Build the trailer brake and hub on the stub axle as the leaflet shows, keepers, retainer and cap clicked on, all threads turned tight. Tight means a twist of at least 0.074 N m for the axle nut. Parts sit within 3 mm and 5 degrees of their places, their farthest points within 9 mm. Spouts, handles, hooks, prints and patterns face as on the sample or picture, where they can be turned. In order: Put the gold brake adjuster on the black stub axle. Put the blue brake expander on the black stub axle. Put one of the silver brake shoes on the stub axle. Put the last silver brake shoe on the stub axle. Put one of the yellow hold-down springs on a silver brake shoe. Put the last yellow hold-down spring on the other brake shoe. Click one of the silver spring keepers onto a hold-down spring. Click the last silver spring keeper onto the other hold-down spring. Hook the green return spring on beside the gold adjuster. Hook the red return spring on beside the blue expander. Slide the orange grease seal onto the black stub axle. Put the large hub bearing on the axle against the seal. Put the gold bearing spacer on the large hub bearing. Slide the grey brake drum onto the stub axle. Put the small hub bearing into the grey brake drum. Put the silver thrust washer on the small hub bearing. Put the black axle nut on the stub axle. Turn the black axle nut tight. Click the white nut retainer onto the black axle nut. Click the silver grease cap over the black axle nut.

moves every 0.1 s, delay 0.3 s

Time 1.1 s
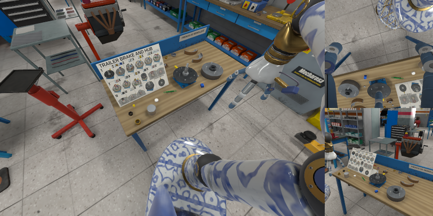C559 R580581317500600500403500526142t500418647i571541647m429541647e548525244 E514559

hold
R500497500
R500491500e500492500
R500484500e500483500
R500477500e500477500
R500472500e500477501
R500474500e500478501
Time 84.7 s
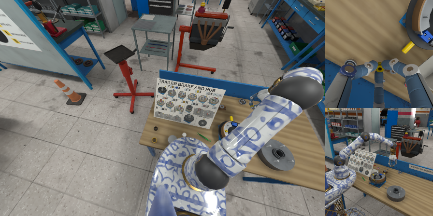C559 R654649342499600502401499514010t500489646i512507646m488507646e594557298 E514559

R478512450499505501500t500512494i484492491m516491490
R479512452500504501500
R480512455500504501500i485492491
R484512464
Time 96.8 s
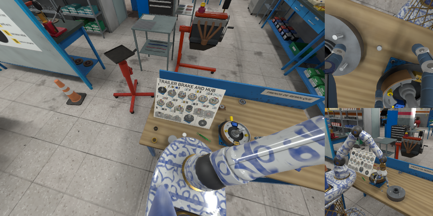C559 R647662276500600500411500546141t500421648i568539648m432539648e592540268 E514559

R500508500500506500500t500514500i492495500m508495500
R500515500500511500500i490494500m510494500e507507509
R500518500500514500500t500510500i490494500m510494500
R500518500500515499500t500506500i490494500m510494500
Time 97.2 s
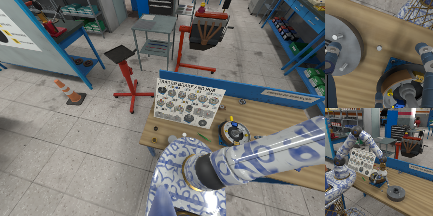C559 R647662276500600500412500547142t500418647i570540647m430541647e592541268 E514559

R500518500500515499500t500505500i490494500m510494500
R500518500500515500500t500505500i490494500m510494500
R500518500500514500500t500506500i490494500m510494500
R500518500500514500500t500507500i490494500m510494500
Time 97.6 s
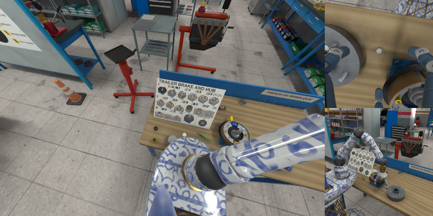C559 R647669276500600500422500562117t500433647i558533647m442533647e596544271 E514559

R500518500500514499500t500508500i490494500m510494500
R500518500500514499500t500508500i490494497m510494497
R499518500500510500500t500509500i490494493m510494493
R500516500500506500500t500509500i490494489m510494489
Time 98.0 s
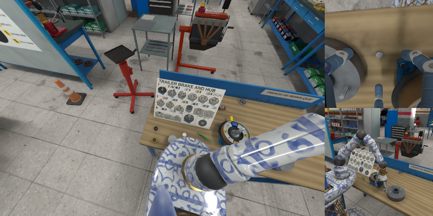C559 R647676277500600500436500577094t500440647i546526647m454526647e600548274 E514559

R500510500500503500500t500508500i490494489m511494489
Rt500511494i490495492m510495492
Rt500512490i492496496m508496496
Rt500512487i498499498m502499498
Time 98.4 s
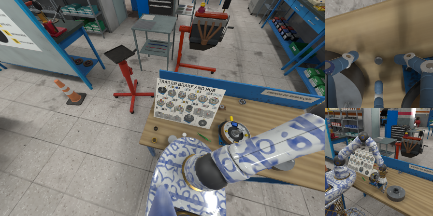C559 R647684277500600500449500586068t500450647i533519641m467519641e604553276 E514559

Rt500511490i497498499m503498499
Rt500509495
Rt500507498
Rt500496504i497498499m503498499
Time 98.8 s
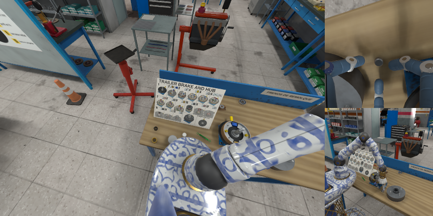C559 R647685277500600500450500586043t500466636i524514633m476514633e604553276 E514559

Rt500493502i500500501m501500500
Rt500500499
Rt500506497
hold
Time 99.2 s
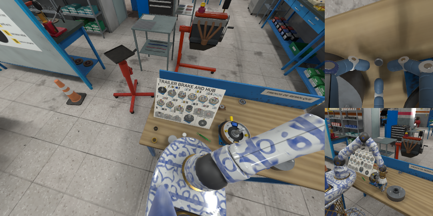C559 R647685277500600500450500586035t500473633i522512632m478512632e604553276 E514559

hold
R499504499
R499511498
R499516498
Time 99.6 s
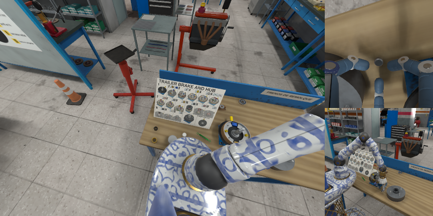C559 R647685277500600500450500586034t500474633i522513633m479513632e604553276 E514559

R500516499i500500499
R500511500
R500505500
hold
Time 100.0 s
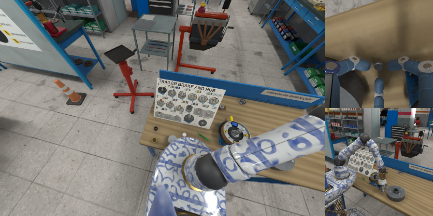C559 R647689276500600500450500586034t500475633i522513633m479513632e607556276 E514559

hold
Rt500505500i496498500m503497500
Ri496498501
Rm504498500
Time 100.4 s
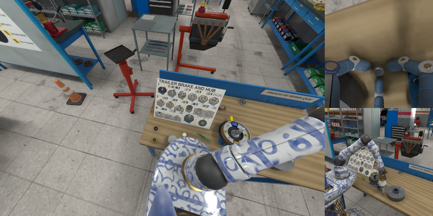C559 R647691276500600500450500586033t500475632i521512632m479513632e608558276 E514559

Rt500503500i496498500m504498500
R500500500t500503500i496498500
Ri496498500m504498500
Rt500503500i496498500m504498500
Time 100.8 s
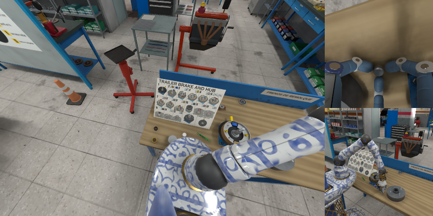C559 R647691276500600500450500586025t500480632i518511632m482510632e608558276 E514559

Rt500504500i496497500
Rm504498500
Rt500501499i498498498m502498498
Rt500504497i493496495m507495495
